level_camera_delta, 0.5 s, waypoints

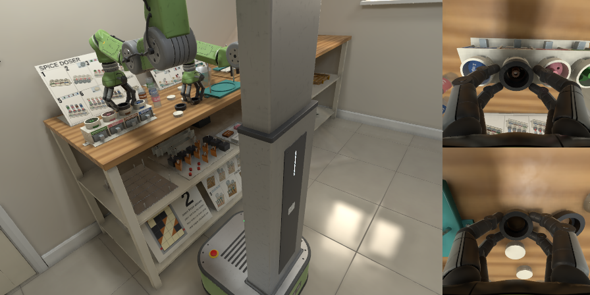R -179 462 1213, 0 100 0, -66 0 -75, 40, tips 20 -27 145, 18 28 146, -18 26 146, -18 -27 146. L -463 385 1021, -1 100 0, -67 0 -74, 55, tips 19 36 146, 18 -36 146, -18 -32 146, -18 32 146. Base. Camera 1333, -5 53 85, 100 9 0

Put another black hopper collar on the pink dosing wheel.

R500430500501501500486t499521493i500467487m500469488r500532487 L540460520500500500499t500500500i500499500m500497501r500503501 B500500500
